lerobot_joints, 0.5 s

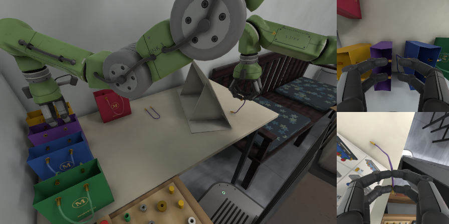R joints -26 -63 55 110 123 145 -38, 196 -135 157, -15 -6 -99, -98 -11 15, 0, tips 18 -8 131, 18 4 132, -18 8 130, -18 -10 131. L joints 30 29 15 61 131 133 91, 538 463 173, 0 0 -100, -98 18 0, 20, tips 19 18 130, 18 -18 131, -18 -18 131, -18 18 131. Torso joints 818. Base. Camera -17 477 509, 60 -54 -59, -67 -74 -2
{"right_j1.pos": -26.2, "right_j2.pos": -62.8, "right_j3.pos": 55.3, "right_j4.pos": 109.8, "right_j5.pos": 123.3, "right_j6.pos": 144.9, "right_j7.pos": -37.9, "right_grip.pos": 0, "right_thumb_x.pos": 18.1, "right_thumb_y.pos": -8.4, "right_thumb_z.pos": 131.3, "right_index_x.pos": 18.4, "right_index_y.pos": 4.3, "right_index_z.pos": 131.6, "right_middle_x.pos": -18.4, "right_middle_y.pos": 7.8, "right_middle_z.pos": 130.2, "right_ring_x.pos": -18.4, "right_ring_y.pos": -9.8, "right_ring_z.pos": 131.1, "left_j1.pos": 30.1, "left_j2.pos": 29.0, "left_j3.pos": 15.3, "left_j4.pos": 60.5, "left_j5.pos": 131.3, "left_j6.pos": 132.8, "left_j7.pos": 90.7, "left_grip.pos": 16, "left_thumb_x.pos": 18.8, "left_thumb_y.pos": 17.8, "left_thumb_z.pos": 130.2, "left_index_x.pos": 18.4, "left_index_y.pos": -18.2, "left_index_z.pos": 130.7, "left_middle_x.pos": -18.4, "left_middle_y.pos": -18.0, "left_middle_z.pos": 130.6, "left_ring_x.pos": -18.4, "left_ring_y.pos": 17.9, "left_ring_z.pos": 130.8, "t1.pos": 817.9, "forward.pos": 0.0, "left.pos": 0.0, "turn_left.pos": 0.0}

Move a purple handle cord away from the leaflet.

{"right_j1.pos": -50.4, "right_j2.pos": -51.1, "right_j3.pos": 36.8, "right_j4.pos": 135.0, "right_j5.pos": 137.6, "right_j6.pos": 138.7, "right_j7.pos": 8.6, "right_grip.pos": 0, "right_thumb_x.pos": 18.1, "right_thumb_y.pos": 11.6, "right_thumb_z.pos": 115.3, "right_index_x.pos": 18.4, "right_index_y.pos": -24.2, "right_index_z.pos": 106.0, "right_middle_x.pos": -18.4, "right_middle_y.pos": -19.1, "right_middle_z.pos": 108.5, "right_ring_x.pos": -18.4, "right_ring_y.pos": 19.1, "right_ring_z.pos": 107.9, "left_j1.pos": 30.1, "left_j2.pos": 29.0, "left_j3.pos": 15.3, "left_j4.pos": 60.5, "left_j5.pos": 131.4, "left_j6.pos": 132.7, "left_j7.pos": 90.7, "left_grip.pos": 16, "left_thumb_x.pos": 18.8, "left_thumb_y.pos": 17.7, "left_thumb_z.pos": 130.2, "left_index_x.pos": 18.4, "left_index_y.pos": -17.5, "left_index_z.pos": 130.7, "left_middle_x.pos": -18.4, "left_middle_y.pos": -17.7, "left_middle_z.pos": 130.6, "left_ring_x.pos": -18.4, "left_ring_y.pos": 17.8, "left_ring_z.pos": 130.8, "t1.pos": 817.9, "forward.pos": -0.2, "left.pos": 0.0, "turn_left.pos": 0.0}
